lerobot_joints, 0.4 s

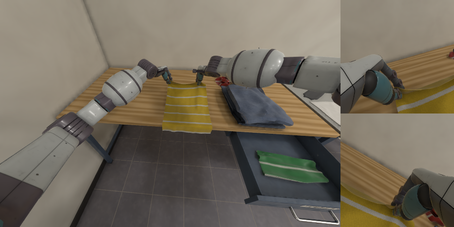R joints -54 146 71 80 46 -42 74, 998 -131 906, 27 8 -96, 96 1 27, 0, tips 18 48 154, 30 60 154, 6 64 154. L joints 90 28 -50 78 41 -50 45, 996 82 901, 24 -38 -89, -97 0 -26, 0, tips 21 -54 153, 35 -65 155, 5 -59 154. Torso joints 376. Base. Head 5 45. Camera 235 7 1328, 70 6 -71, 9 -100 0
{"right_j1.pos": -54.0, "right_j2.pos": 146.5, "right_j3.pos": 71.4, "right_j4.pos": 80.0, "right_j5.pos": 46.5, "right_j6.pos": -41.8, "right_j7.pos": 74.3, "right_grip.pos": 0, "right_thumb_x.pos": 18.3, "right_thumb_y.pos": 48.3, "right_thumb_z.pos": 154.0, "right_index_x.pos": 29.7, "right_index_y.pos": 60.3, "right_index_z.pos": 154.1, "right_middle_x.pos": 5.9, "right_middle_y.pos": 63.9, "right_middle_z.pos": 154.3, "left_j1.pos": 89.8, "left_j2.pos": 28.4, "left_j3.pos": -50.4, "left_j4.pos": 78.4, "left_j5.pos": 41.3, "left_j6.pos": -50.3, "left_j7.pos": 44.8, "left_grip.pos": 0, "left_thumb_x.pos": 21.4, "left_thumb_y.pos": -54.0, "left_thumb_z.pos": 153.1, "left_index_x.pos": 34.8, "left_index_y.pos": -65.3, "left_index_z.pos": 155.3, "left_middle_x.pos": 4.9, "left_middle_y.pos": -59.4, "left_middle_z.pos": 154.3, "t1.pos": 375.6, "forward.pos": 0.0, "left.pos": 0.0, "turn_left.pos": 0.0, "pan.pos": 5.0, "tilt.pos": 45.0}

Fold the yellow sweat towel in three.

{"right_j1.pos": -54.5, "right_j2.pos": 145.9, "right_j3.pos": 72.1, "right_j4.pos": 80.5, "right_j5.pos": 42.3, "right_j6.pos": -40.9, "right_j7.pos": 77.2, "right_grip.pos": 0, "right_thumb_x.pos": 25.0, "right_thumb_y.pos": 82.3, "right_thumb_z.pos": 139.7, "right_index_x.pos": 28.0, "right_index_y.pos": 41.6, "right_index_z.pos": 146.0, "right_middle_x.pos": 6.6, "right_middle_y.pos": 54.2, "right_middle_z.pos": 149.7, "left_j1.pos": 89.6, "left_j2.pos": 28.3, "left_j3.pos": -50.0, "left_j4.pos": 79.0, "left_j5.pos": 38.6, "left_j6.pos": -48.8, "left_j7.pos": 45.7, "left_grip.pos": 0, "left_thumb_x.pos": 24.6, "left_thumb_y.pos": -83.0, "left_thumb_z.pos": 139.7, "left_index_x.pos": 28.5, "left_index_y.pos": -44.9, "left_index_z.pos": 146.1, "left_middle_x.pos": 6.7, "left_middle_y.pos": -50.3, "left_middle_z.pos": 149.3, "t1.pos": 375.6, "forward.pos": 0.0, "left.pos": -0.2, "turn_left.pos": 0.0, "pan.pos": 5.0, "tilt.pos": 45.0}
